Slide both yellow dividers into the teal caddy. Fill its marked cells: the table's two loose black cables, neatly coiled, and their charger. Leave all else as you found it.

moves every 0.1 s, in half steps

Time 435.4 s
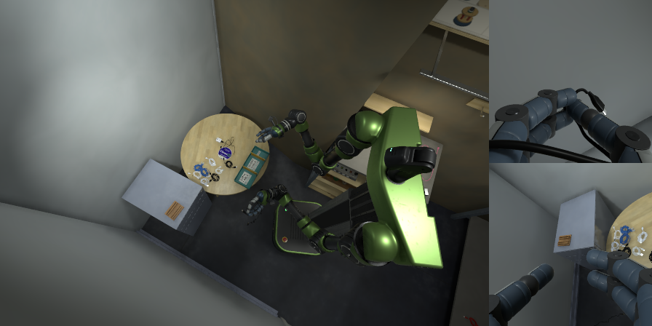C569 R525798400419557488525553581031t500475645i512524647m488524647e621830372 L510822302431490428463419546000t500505646i512497646m488497647e606830266

L549614472444426435500
L547610474456424426500
L546608477469422419500
L544604479486422413500
L543602482499422410500
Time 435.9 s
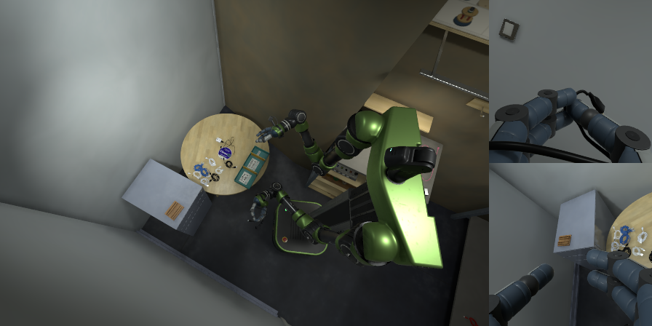C569 R525798400419557488525553581031t500475645i512524647m488524647e621830372 L522848296475484404407475528000t500505646i512497646m488497647e598827279

L540596486515422408500
L538592489528422409500
L537586493541422414500
L538584495552422418500
L535578502565420427500
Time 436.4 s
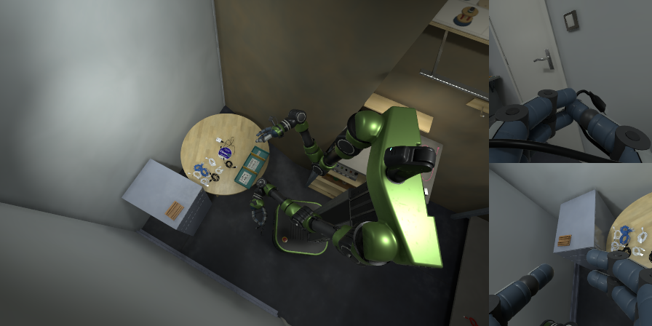C569 R525799400419557488525553581031t500475645i512524647m488524647e621830372 L531868294526501403411538476000t500505646i512497647m488497647e581817295

L534570506575416435500
L530560513582412446500
L525550519584406455500
L520538524580396467500
L515526529572388473500
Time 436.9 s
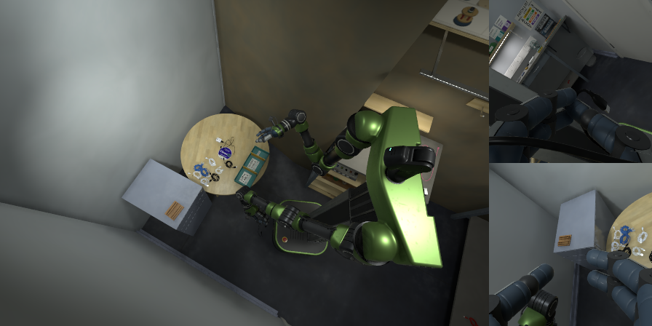C569 R525799400419557488525553581031t500475645i512524647m488524647e621830372 L539881298582522447457584468000t500505646i512497647m488497647e562809292

L510510533560380477500
L504496534552376475500
L498482533545374475500
L491470531543374473500
L486458526544374477500
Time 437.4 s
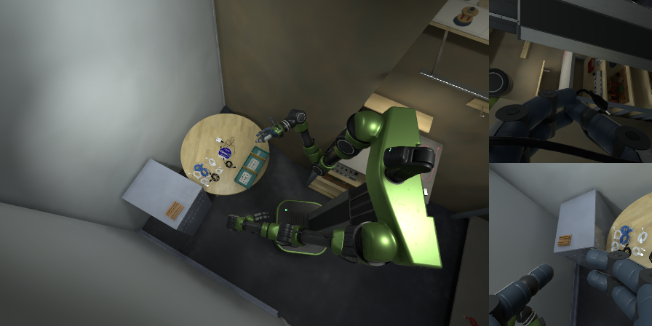C569 R525799400419557488525553581031t500475645i512524647m488524647e621830372 L540880308593509536496599484000t500505646i512497647m488497647e561814271

L481450523545376481500
L478442520544376494500
L475436516538376505500
L474430510526376523500
L471428507510378535500
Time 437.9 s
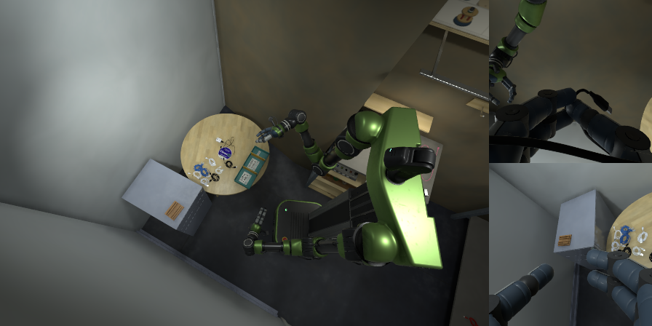C569 R525798400419557488525553581031t500475645i512524647m488524647e621830372 L533868313532487594498599514000t500505646i512497647m488497647e597829258

L471428501488380544500
L472430496470384546500
L477434491458398541500
L480440486455414535500
L482446486460430530500
